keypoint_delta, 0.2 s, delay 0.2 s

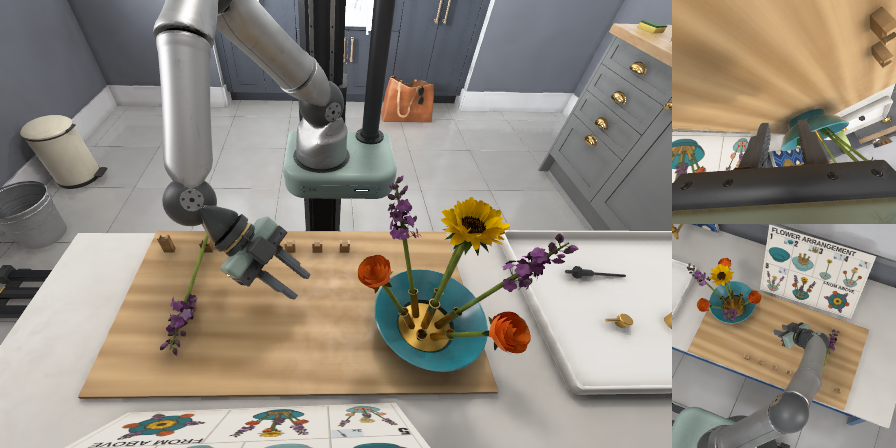R -58 507 338, 71 67 -21, 49 -26 83, 32. Camera 593, 2 72 69, 100 -3 0

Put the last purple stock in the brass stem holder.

R430480490425559561452547531
